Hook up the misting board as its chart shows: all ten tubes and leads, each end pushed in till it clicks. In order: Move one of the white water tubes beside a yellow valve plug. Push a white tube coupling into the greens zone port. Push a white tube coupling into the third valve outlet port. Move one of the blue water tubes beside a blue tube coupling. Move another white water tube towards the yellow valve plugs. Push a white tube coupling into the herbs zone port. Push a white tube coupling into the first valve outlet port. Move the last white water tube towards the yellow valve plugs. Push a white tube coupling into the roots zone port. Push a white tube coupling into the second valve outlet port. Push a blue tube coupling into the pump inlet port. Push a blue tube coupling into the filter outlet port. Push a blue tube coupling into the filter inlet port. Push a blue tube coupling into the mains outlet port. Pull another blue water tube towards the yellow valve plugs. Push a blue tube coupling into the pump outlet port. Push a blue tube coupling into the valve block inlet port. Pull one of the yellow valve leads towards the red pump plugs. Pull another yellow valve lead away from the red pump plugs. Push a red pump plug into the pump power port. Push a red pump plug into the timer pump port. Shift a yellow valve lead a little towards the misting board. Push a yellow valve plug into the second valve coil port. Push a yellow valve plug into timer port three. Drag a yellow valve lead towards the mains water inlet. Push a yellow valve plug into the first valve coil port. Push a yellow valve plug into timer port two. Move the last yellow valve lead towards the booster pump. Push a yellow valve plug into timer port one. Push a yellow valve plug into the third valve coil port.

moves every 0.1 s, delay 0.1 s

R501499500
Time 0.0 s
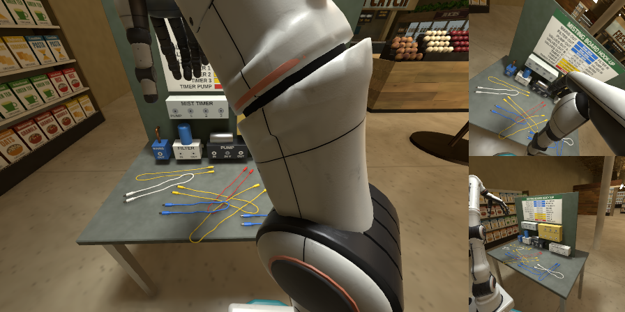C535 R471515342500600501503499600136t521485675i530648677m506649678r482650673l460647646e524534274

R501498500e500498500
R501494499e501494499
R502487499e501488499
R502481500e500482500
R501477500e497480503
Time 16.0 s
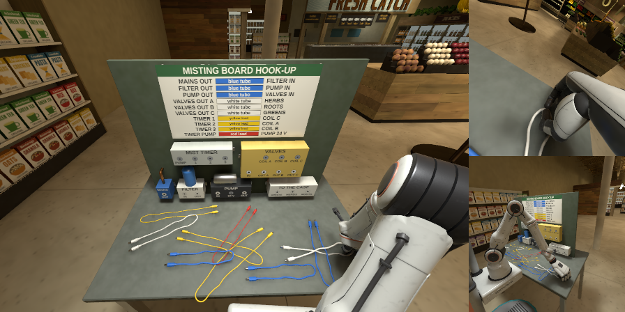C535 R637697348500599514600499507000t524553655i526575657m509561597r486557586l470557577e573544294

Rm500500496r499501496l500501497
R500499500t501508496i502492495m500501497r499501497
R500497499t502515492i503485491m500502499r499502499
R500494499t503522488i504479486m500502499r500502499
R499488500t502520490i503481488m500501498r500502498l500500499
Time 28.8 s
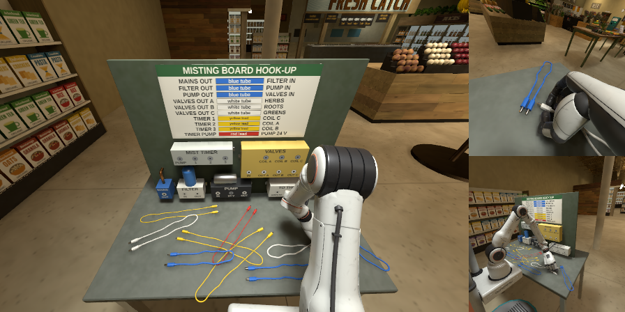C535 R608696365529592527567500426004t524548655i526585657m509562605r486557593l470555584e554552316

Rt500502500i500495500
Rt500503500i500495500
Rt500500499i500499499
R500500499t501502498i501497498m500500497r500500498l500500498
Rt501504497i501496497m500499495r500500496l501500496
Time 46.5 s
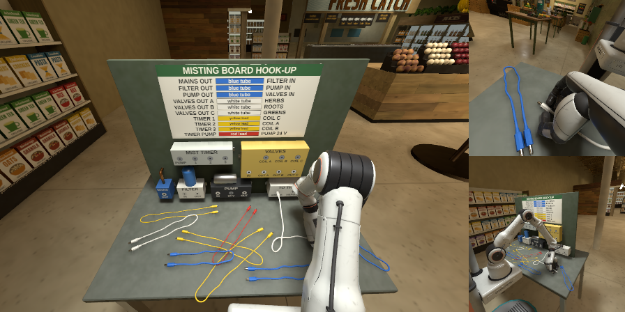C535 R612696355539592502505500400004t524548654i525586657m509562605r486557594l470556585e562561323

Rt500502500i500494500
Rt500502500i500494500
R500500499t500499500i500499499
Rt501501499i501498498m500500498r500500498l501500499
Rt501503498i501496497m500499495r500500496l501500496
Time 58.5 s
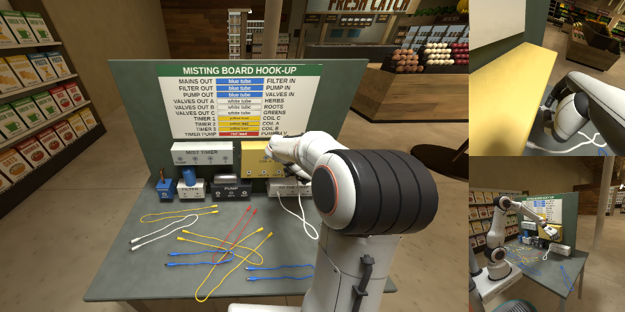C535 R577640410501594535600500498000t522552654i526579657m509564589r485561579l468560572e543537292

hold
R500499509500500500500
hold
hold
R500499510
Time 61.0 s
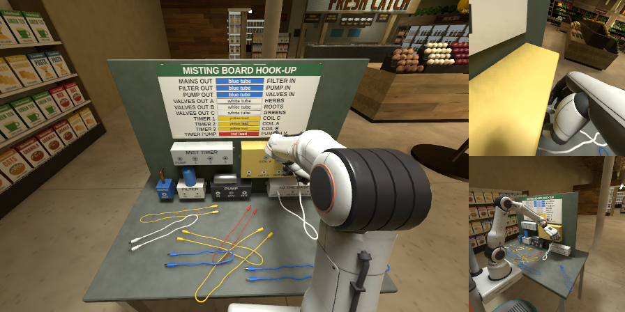C535 R577640410501594535600500497009t524545655i525589657m509561603r486557592l470555583e543537291

hold
R501500496501498500500
R501500493501496500500r500500501
R501500491502495500500
R500500491502495500500
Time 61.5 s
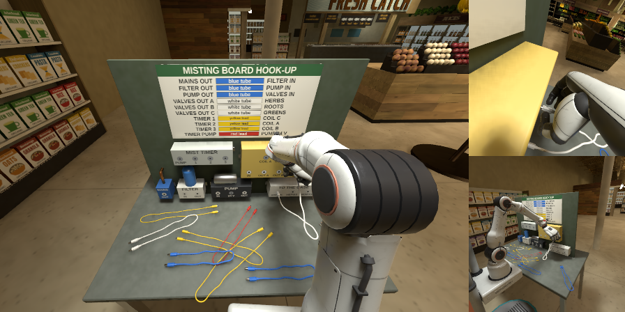C535 R577640409500593536600500501009t524545654i525589657m509562605r486557594l470556584e544536288

hold
R500499498
hold
hold
hold
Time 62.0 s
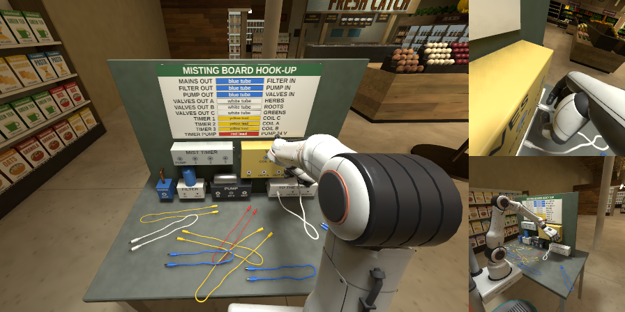C535 R577640407499593537600500504009t524545654i525589657m509562605r486557594l470556584e544535286

Rt500504500i501495500
hold
Rt500504500i501494500
Ri500495500
Rt500502500i500495500
Rt500503500i500499499
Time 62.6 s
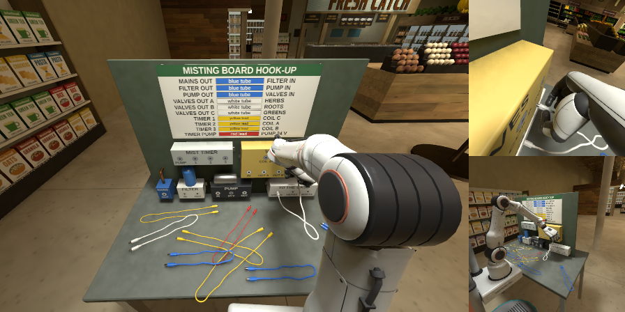C535 R577640407499593537600500504001t524550655i526582657m509562605r486557594l470556584e544535286

Rt501505497i502493496m500500499r500500499l500500499
Rt502514492i503485491m500499495r500500496l501501497
Rt503521488i504478487r500500496l501501496
Rm500500495r500500496l501501496
Rt503521489i504479488m500500495r500500496l501501497
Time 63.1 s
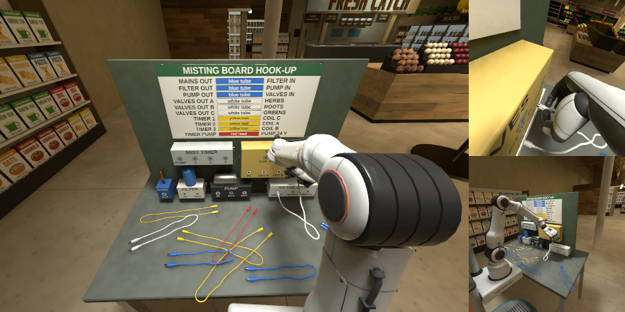C535 R577640407499593537600500504000t525552654i527580656m509561601r486557590l470556581e544535286

Rm500500496r500501496l501501497
Rm500500496r500501496l500501497
Rm500500496r500501496l500501497
Rm500500496r500501496l500501497
Rm500501496r500501496l500501497
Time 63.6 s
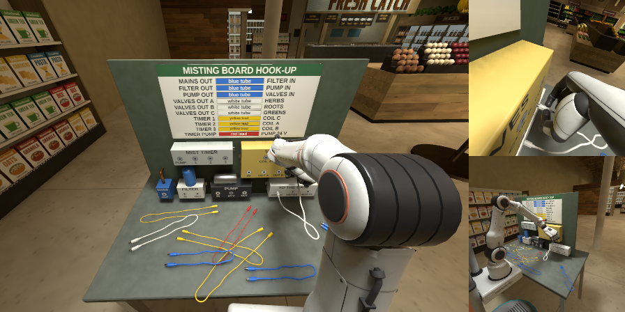C535 R577640407499593537600500504000t525552654i526579656m509562593r486558584l470558575e544535286

R500498499
R500496499m500502498r499502498l500501498
R500496500500501500500
R500497502499502500500
R499498504499503500500
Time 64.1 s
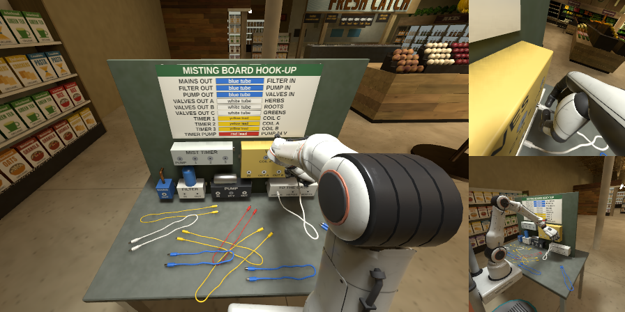C535 R577640407499593536600500503000t525552654i526579656m509564589r486560580l469560572e544535287

R499498507499503500500
R499498508500503500500
R499497509500503500500
R499498510500502500500
R500499510500501500500
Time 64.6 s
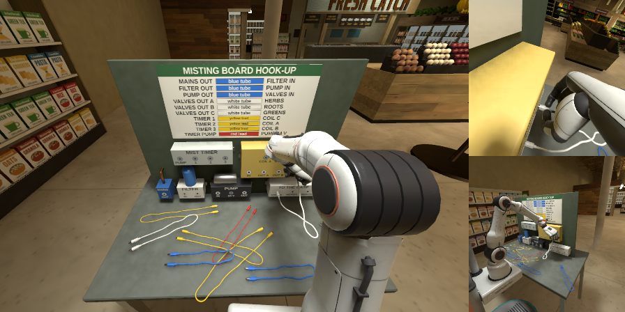C535 R576639409501594535600500496000t522552654i526580656m509564589r486560580l469560572e543537291

R500498509
hold
hold
R500499506
R500499502
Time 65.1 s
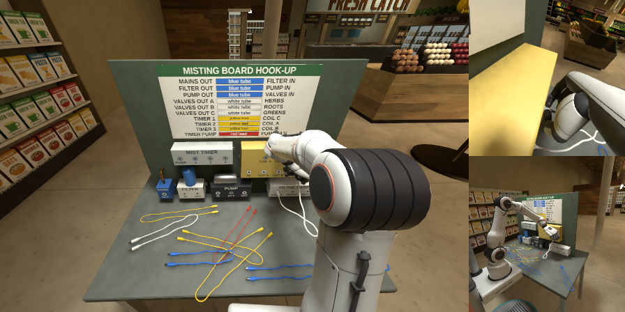C535 R576639410502594535600500496000t522552654i526580656m509564589r486560580l469560572e543537292

R501499499t504516492i503483491r500501499
Rt501506497i501494497r500501500
Rt499500500i500501500r500499500
Rt500499500r500499500
Rt500498500i500502500
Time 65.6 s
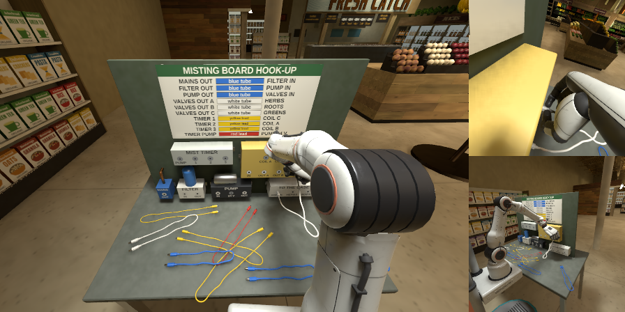C535 R577639409502594535600500496000t521551654i526581657m509564589r486560580l469560572e543537291

Rt500498500i500502500
Rt501494500i499507499m500499502r500500502l500499502
Rt502492500i499508500m500499508r500499505l501496504
Rt502495500i499505500m500497510l500498505
Rt502499500m500499510r500498509l501497505
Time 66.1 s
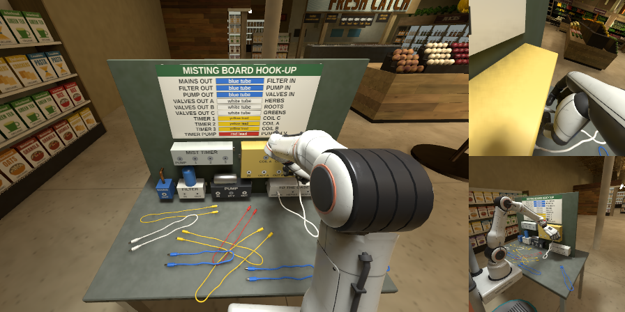C535 R577639410502594535600500496011t523543654i525589656m509562595r486559583l469557575e543537291

Rm499500507l501499507
Rm500500503r500499506
Rm500500503r500500503l500501504
Rr500500502l500500502
hold
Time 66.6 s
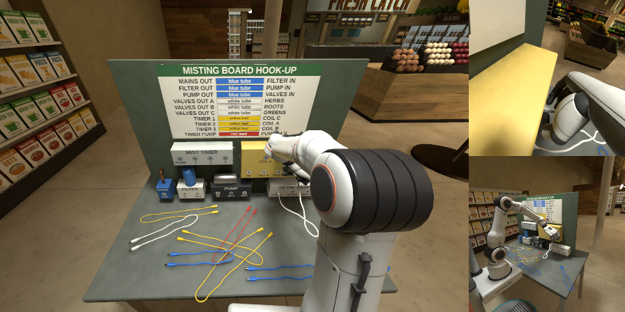C535 R577639410502594535600500496011t525543654i525590656m509561605r486557593l469556584e543537291

R500499497r500500501
R500498493
R500496487
R501494480
R502492472
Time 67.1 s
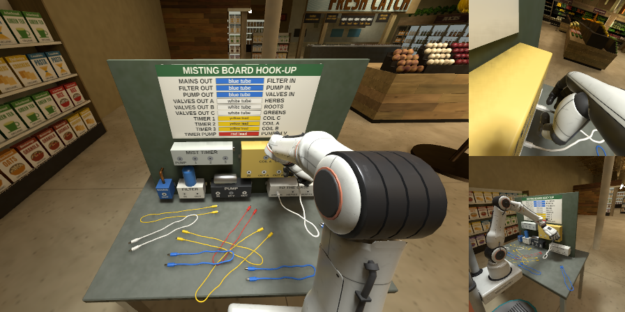C535 R577638404502594535600500496011t525543654i525590656m509561605r486557594l469556584e543535286

R507489463
R514488456
R523491457
R531495461
R538499467
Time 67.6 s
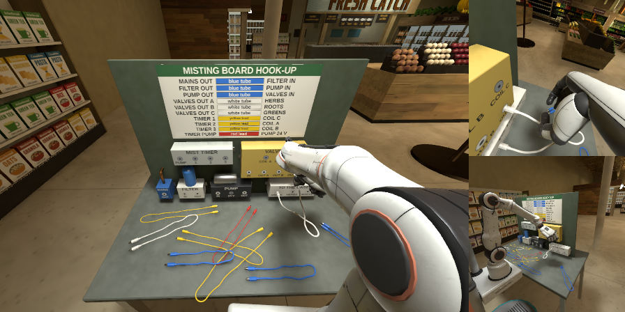C535 R586634384501593535600500496011t525543654i525590656m509561605r486557594l469556584e544531265

R540501472
R534502480
R524502487
R514502494
R506501497
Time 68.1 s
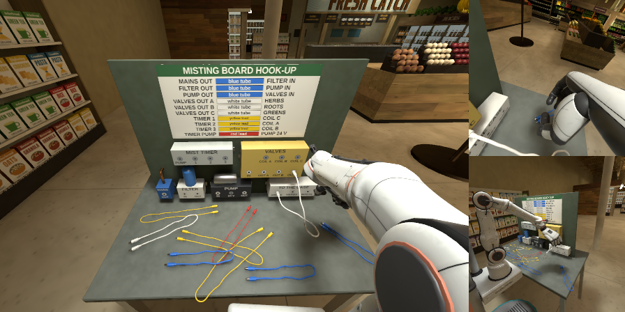C535 R602635374501594535600500497011t525544654i525590656m509561605r486557594l469556584e543531259

R502500499
hold
hold
hold
B498496500
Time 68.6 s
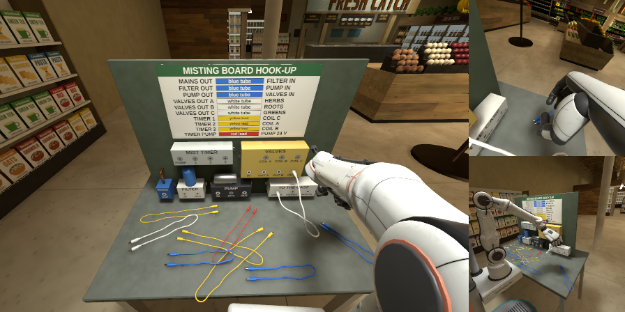C535 R602635374502594535600500496011t525544654i525590656m509561605r486557594l469556584e543531260

B493486500
B488475500
B486471500
B490478500
hold
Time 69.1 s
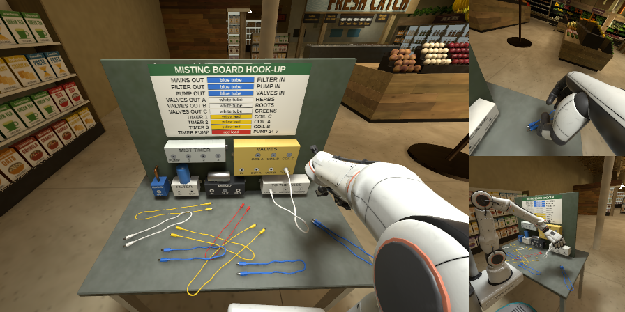C535 R602635374501594535600500496011t525544654i525590656m509561605r486557594l469556584e542531260

hold
hold
hold
hold
R505504494500502500500
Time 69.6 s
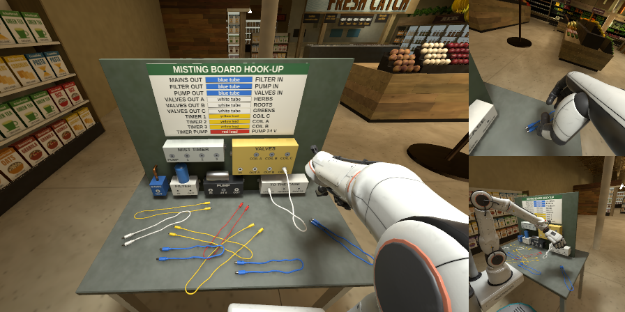C535 R602635374502594535600500496011t525544654i525590656m509561605r486557594l469556584e543531260

R511511488500505500500
R521522477501512500500
R529531468501517500500
R533536464501519499500
R533537464501519499500
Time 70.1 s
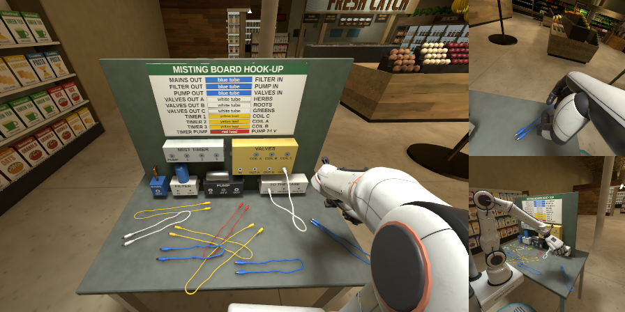C535 R615648361509593535597500474011t525544654i525590656m509561605r486557594l469556584e545531265

R534538464500520499500
R533538464500520499500
R532539466500519498500
R531540466500519498500
R527539470500518499500
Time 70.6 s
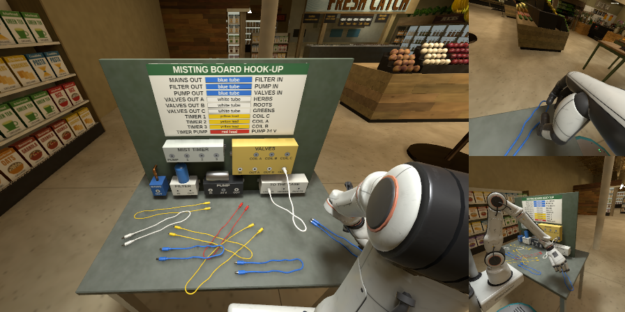C535 R634669343521593531582501442011t525544654i525590656m509561605r486557594l469556584e556534280

R522535476500515499500
R514527485500511498500
R508520491499507498500
R503511495499503499500
hold
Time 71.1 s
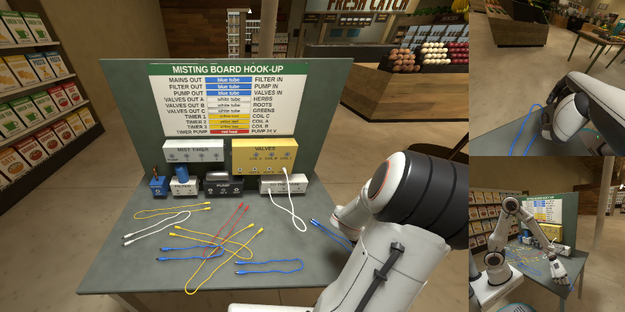C535 R641683335526593527571501429011t525544654i525590656m509561605r486557594l469556584e565540291

hold
hold
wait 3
R500499501
hold
hold
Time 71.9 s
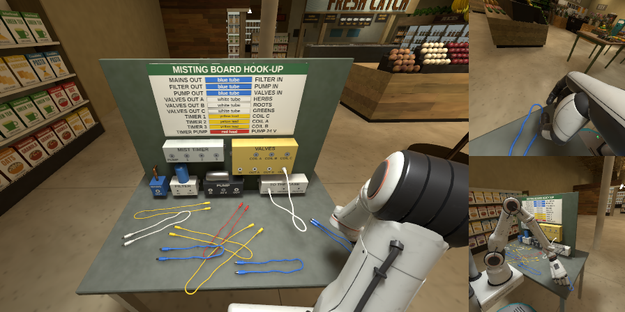C535 R641683335526593527571500429011t525544654i525590656m509561605r486557594l469556584e565540292

hold
R510508498
R521517498
R526521497
R523519497
R513516498500501499500
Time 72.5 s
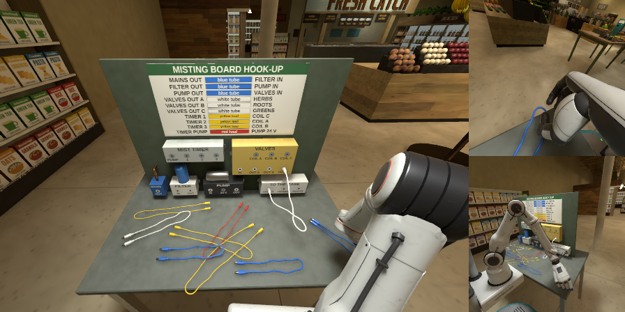C535 R650690335526593527571501429011t525544654i525590656m509561605r486557594l469556584e574545297

R504513499
R499510500
R498507501
R495503505
R491500508
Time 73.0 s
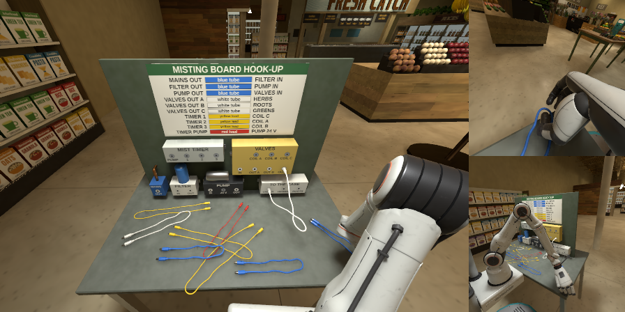C535 R652696335527593526570500429011t525544654i525590656m509561605r486557594l469556584e576549301

R488499511
R488499512
R488499511
R490500510
R494500506
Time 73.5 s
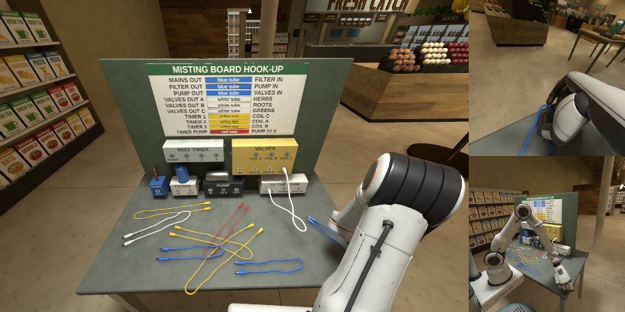C535 R646696341527593526570500429011t525544654i525590657m509561605r486557594l469556584e573549304

hold
hold
hold
hold
R500501499
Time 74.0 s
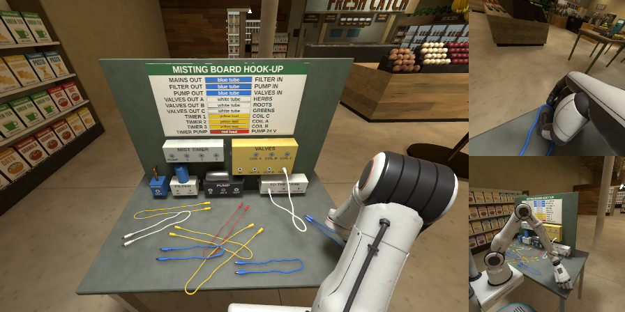C535 R645696342527593526570500429011t525544654i525590657m509561605r486557594l469556584e573549304

R500502499
R499502499
R499502499
R499499500
Rt499500501
hold
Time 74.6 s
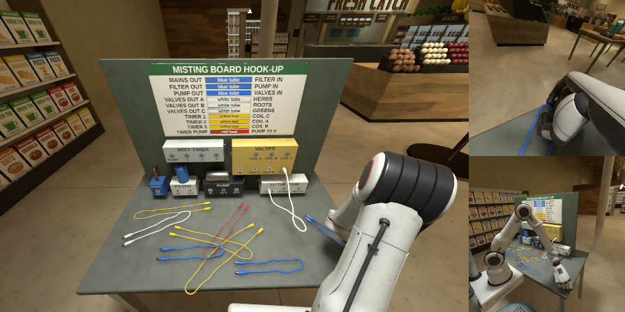C535 R645697342527593527570500429010t525544654i525590656m509561605r486557594l469556584e573549305

R500500499
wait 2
Rt500505500i500495500
hold
Ri501495500
Rt500502500i501495500
Rt500502500i501495500
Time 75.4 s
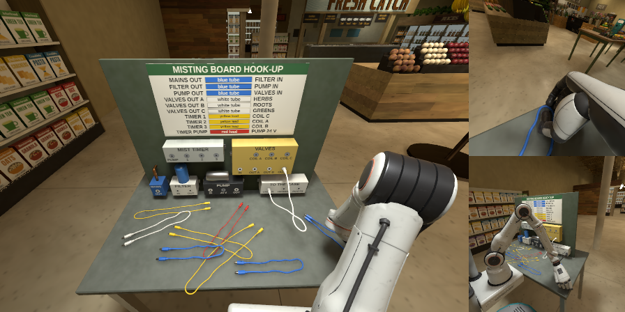C535 R645697342527593526570500429003t524549654i525585657m509561605r486557594l469556584e573549304

Rt500503500i500495500
Rt500503500i500495500
Rt500503500i501495500
Rt500504500i501495500
Rt500504500i501495499
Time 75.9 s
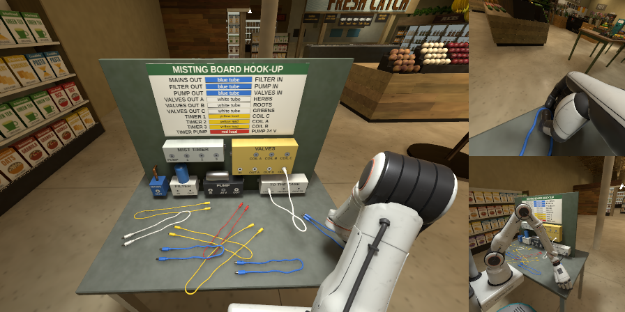C535 R645697342527593526570500429000t525553654i527577657m509561605r486557594l469556584e573549304

Rt499504500i500495499
R500501500t499504500i500495499
Rt500504500
R499501499t500501499i500498498l501500500
R500500499t500504498i501495497m500501497r500501497l501500497
Rt500505498i501494497m500499495r500500496l501501496
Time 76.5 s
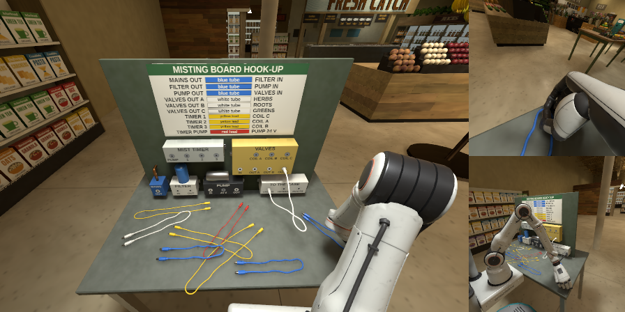C535 R645697342527593527570500429000t524555655i526575657m509561605r486557594l470556584e573549304

Rm500500495r500500496
Rm500500495r500500496l501501496
Rm500500495r500500496
Rm500500496r500501496l500501497
Rm500500496r499501496l500501497
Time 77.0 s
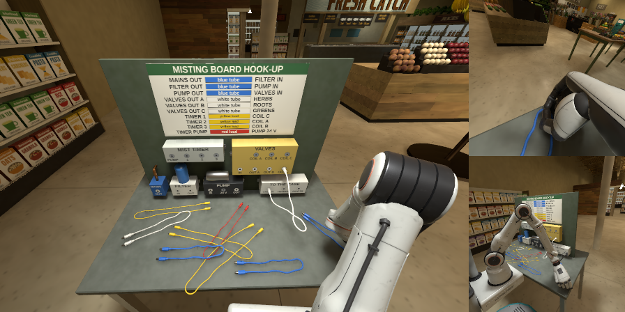C535 R645697342527593526570500429000t524555655i526574658m510561596r486557586l470557578e573549304

R500499500t501511495i502489494m500501497l500501497
R499497500t503518490i504483488r499502498
R499493500t503524486i505477484m500501498r500502498
R500486499t503520489i504481487m500501497r500501497l500501498
R499478500t502516491i503484490m500501496r500501496l500501497
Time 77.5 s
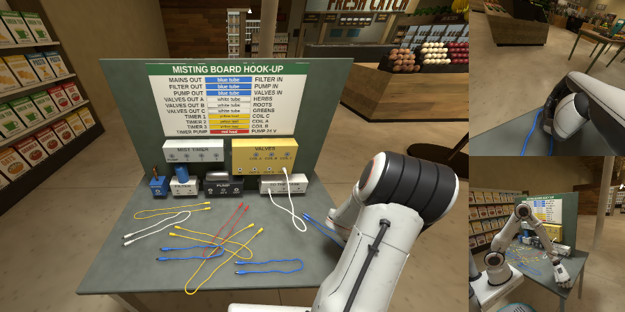C535 R645695342527593526570500429000t524556655i527574658m510563592r486559582l470558574e572548302

R498471500t501512494i502488493m500501496
R497466501t501513493i502487492m500501498r499502498
R498465502t502516492i503485490
R497465503t503518490i504483488m500500501
R495464504t503520489i504481487r500501500
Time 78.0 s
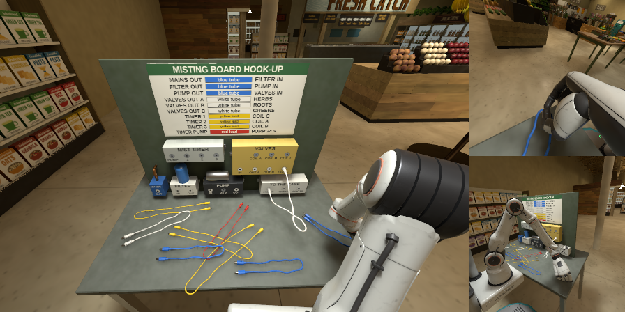C535 R644678343527593527570500429000t524556655i526574658m510564588r485561579l469559571e564540291

R493463505t503522487i505479485l500500501
R492462506t504524485i505477483
R493462506
R493462505
R491463507
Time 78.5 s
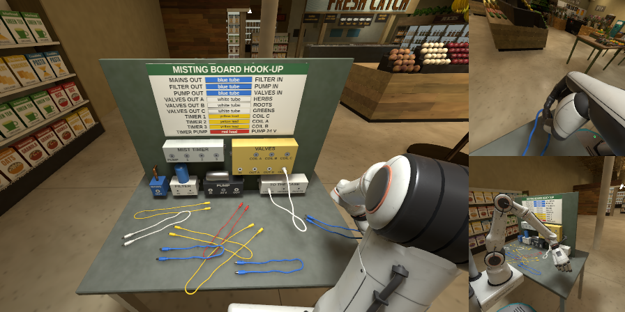C535 R640658345527593526570500429000t525556655i527574658m510564589r486561579l468559572e555534280

R488464510
R485466512
R484466512
R485465512
R485465512
